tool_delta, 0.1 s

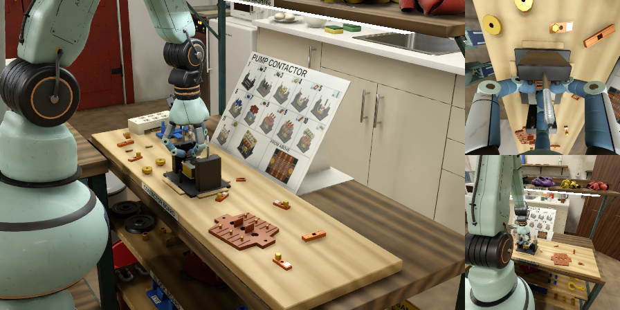R -99 504 1244, 4 100 -1, 100 -3 6, 14, tips 0 -21 133, 18 11 133, -2 1 129. Base. Camera 589, 0 37 93, 100 0 0

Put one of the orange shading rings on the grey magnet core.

R500500503500500500486t500504498i496493496m500499499
